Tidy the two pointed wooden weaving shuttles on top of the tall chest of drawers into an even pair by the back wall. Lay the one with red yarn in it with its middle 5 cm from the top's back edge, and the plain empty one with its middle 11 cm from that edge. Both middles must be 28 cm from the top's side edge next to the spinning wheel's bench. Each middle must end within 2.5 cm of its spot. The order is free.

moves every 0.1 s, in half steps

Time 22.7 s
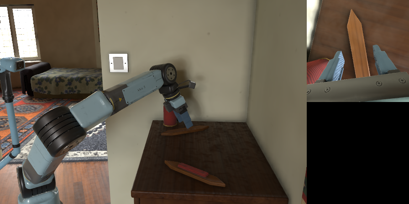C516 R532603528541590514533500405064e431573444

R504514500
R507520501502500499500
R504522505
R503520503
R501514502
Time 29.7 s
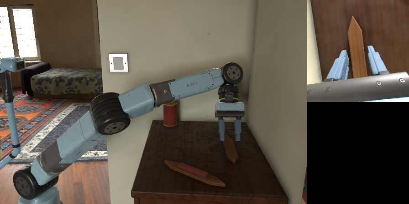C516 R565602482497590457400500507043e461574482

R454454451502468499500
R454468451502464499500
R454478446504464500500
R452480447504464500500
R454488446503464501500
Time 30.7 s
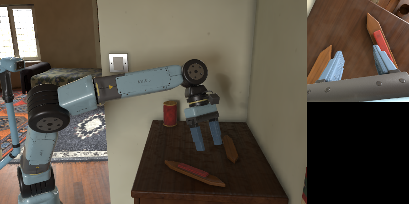C516 R541594454522592467417500444064e421560454

R457514443503464501500e433506449
R460520445503466501500
R471530454503476501500
R483536462501488502500
R494526481500494500500
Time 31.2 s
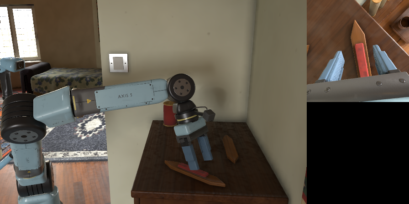C516 R533601441528593475433500426064e407563442

R495508494
hold
hold
hold
hold
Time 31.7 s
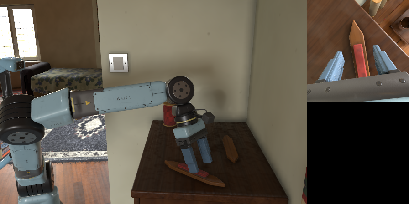C516 R533603440528593476434501425064e407564441

R499504498500502500500
R502514495498502501500
R504522494
R503522497
R503518497
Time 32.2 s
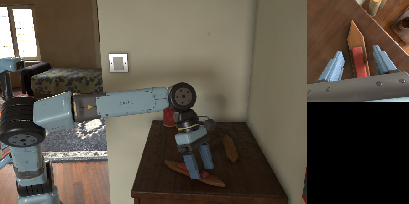C516 R534608439528593475433500425064e408565440

R501512497
R499506498
hold
hold
R497496499500500500460
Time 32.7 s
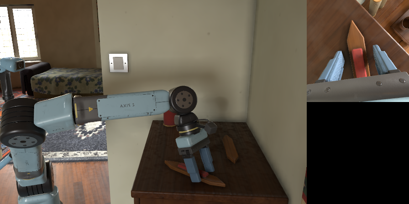C516 R534610438528593475433500425064e408565440

R497496499500500500460
R498496501500500500460
R498496501500500500460
R498496501500500500460
R498496501500500500460
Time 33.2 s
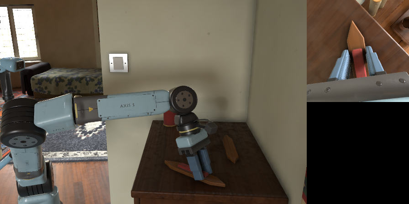C516 R534609438528593475433500425036e408566439

R498496501500500500464
hold
R496494502
R496482502
R498468501
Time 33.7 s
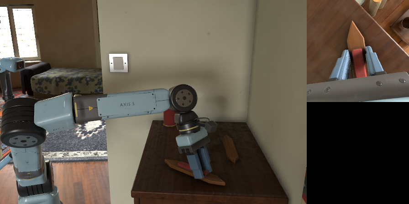C516 R534608438528593475433500425035e408565440

R498452501
R498446501
R496460502
hold
hold
R498496501
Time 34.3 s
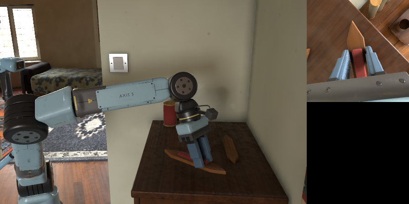C516 R534600438528593475433500425035e409564442

hold
R506494508500504500500
R522492525500510500500
R537490538500518500500
R542490540500528500500
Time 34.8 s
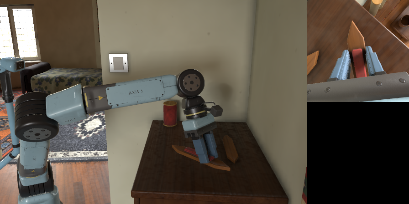C516 R540599444525593472426500432035e415563446

R541490539500534500500
R542490540500536500500
R542490540499536498500
R542492540499536498500
R542494540499536498500
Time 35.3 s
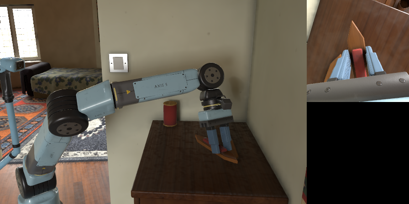C516 R552597454515593466408500460035e433564457

R544496540499536498500
R544496540500536496500
R541498539500536496500
R542500540499536494500
R544502540499536494500
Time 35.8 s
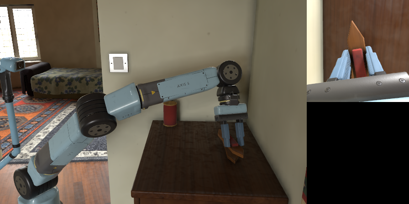C516 R564598464507592462400504493035e452571470

R547504541501534493500
R555514541501530493500
R556520538500520496500
R550528533499510498500
R535530519
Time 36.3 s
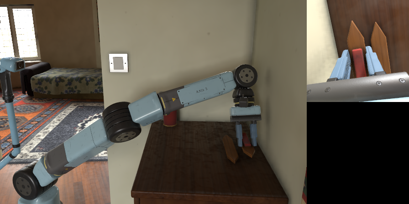C516 R578604474502592462401508512035e470583485

R517528510499500498500
R505522502
R500514500
R498510501
hold
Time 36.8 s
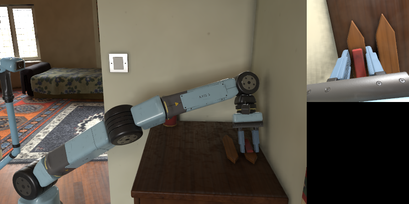C516 R580609474503592462401508512035e472585484

hold
hold
R498498501502500499510
R498498501502500499508
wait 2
R496482495
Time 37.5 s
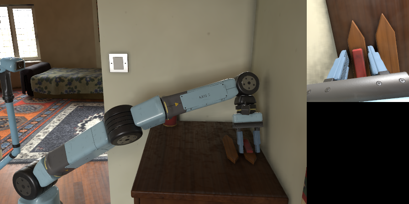C516 R580609474503593462401508512043e472585484

R493458485
R478436475500494500540
R456424469500482500540
R433420467500472500540
R421430474500466500540e395418437
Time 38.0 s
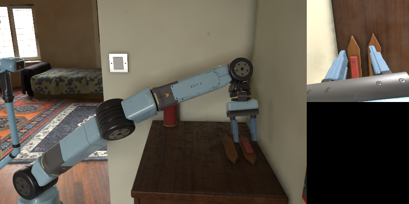C516 R572594468508593463400508501053e463577479

R421446480500466500537
R426458487500474500500
R448474492500484500500
R475484498
hold
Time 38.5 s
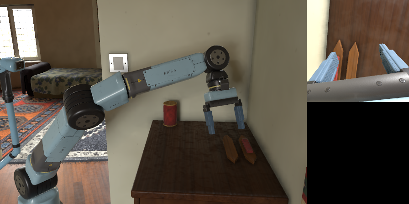C516 R557585465515592465402508481090e443564470

hold
hold
hold
hold
hold
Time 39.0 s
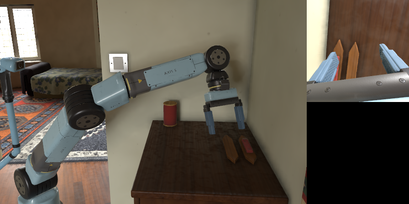C516 R557586465515592465402508481090e443564470

hold
hold
hold
hold
hold
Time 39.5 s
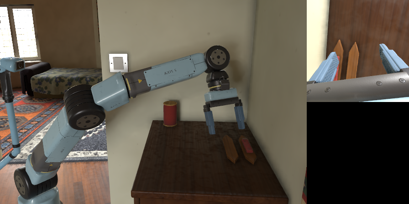C516 R557586465515592465402508481090e443564470

done
